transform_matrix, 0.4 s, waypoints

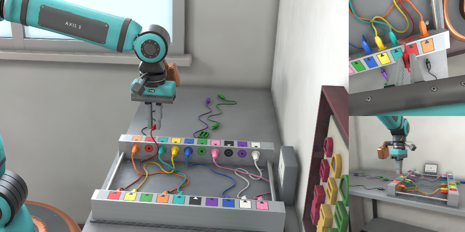R 536 13 107, 0 1 -100, -100 8 0, 12. Camera 712 -1121 651, -10 91 -41, 99 11 0
matrix: -0.080 -0.997 0.004 0.536 -0.997 0.080 0.010 0.013 -0.010 -0.003 -1.000 0.107; gripper: 0.012

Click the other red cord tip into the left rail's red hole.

matrix: -0.004 -1.000 0.003 0.523 -1.000 0.004 0.003 -0.048 -0.003 -0.003 -1.000 0.059; gripper: 0.000
